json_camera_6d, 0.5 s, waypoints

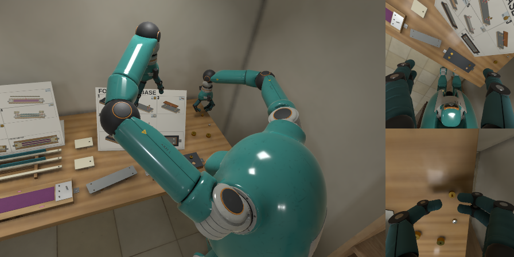R 58 -106 1428, -13 74 66, 91 -17 38, 26, tips 0 -22 130, 12 21 131, -12 21 131. L -167 -112 873, -14 74 66, 59 -47 65, 126, tips 0 75 145, 12 -74 147, -12 -74 147. Base. Camera 1700, 14 -74 -66
{"right": {"position": [0.058, -0.106, 1.428], "rotation": [-0.395, -0.651, 0.648, 0.909, -0.175, 0.379], "gripper": 0.026, "thumb": [0.000, -0.022, 0.130], "index": [0.012, 0.021, 0.131], "middle": [-0.012, 0.021, 0.131]}, "left": {"position": [-0.167, -0.112, 0.873], "rotation": [-0.792, -0.483, 0.372, 0.594, -0.474, 0.649], "gripper": 0.126, "thumb": [0.000, 0.075, 0.145], "index": [0.012, -0.074, 0.147], "middle": [-0.012, -0.074, 0.147]}, "base": [0.000, 0.000, 0.000]}

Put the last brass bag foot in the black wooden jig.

{"right": {"position": [0.055, -0.076, 1.452], "rotation": [-0.395, -0.654, 0.646, 0.909, -0.176, 0.378], "gripper": 0.026, "thumb": [0.000, -0.023, 0.130], "index": [0.012, 0.021, 0.130], "middle": [-0.012, 0.021, 0.131]}, "left": {"position": [-0.167, -0.112, 0.873], "rotation": [-0.792, -0.483, 0.373, 0.594, -0.475, 0.649], "gripper": 0.126, "thumb": [0.000, 0.075, 0.145], "index": [0.012, -0.074, 0.147], "middle": [-0.012, -0.074, 0.147]}, "base": [0.000, 0.000, 0.000]}
